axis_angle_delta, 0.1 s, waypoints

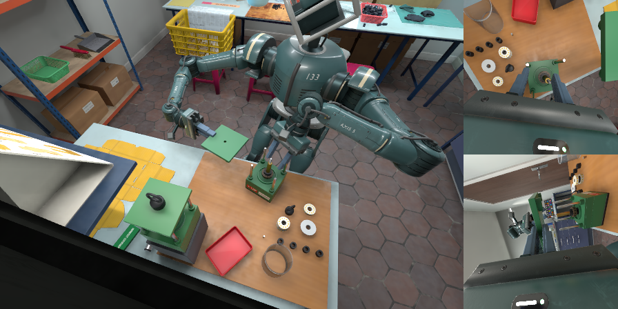R 477 -121 248, -4 100 -1, 0 -1 -100, 9. L 429 114 244, 39 -11 -91, -28 -96 -1, 46. Base. Camera 823 243 816, -46 -37 -81, -61 79 -1

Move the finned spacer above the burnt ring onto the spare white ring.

right position: 0.0 0.0 -0.1; rotation: 0.93 -0.33 0.19 0.7; gripper: 0.0
left position: -1.5 -1.9 -0.2; rotation: -0.18 0.09 -0.98 2.5
base: 0.0 0.0 0.0
